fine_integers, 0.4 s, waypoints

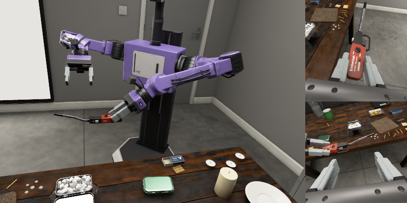R 587 -85 234, 66 54 -53, 63 -77 0, 80. L 612 102 147, 62 -54 -56, -71 -70 -10, 33. Camera 1186 487 553, -83 -34 -43, -42 90 10
58701,-8533,23388,-23455,-8395,-13084,7961,61224,10226,14658,23349,-10465,12905,3345

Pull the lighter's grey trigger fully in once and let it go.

58365,-9134,23877,-23481,-8424,-13015,7961,68571,18184,11596,23869,-8852,12699,91
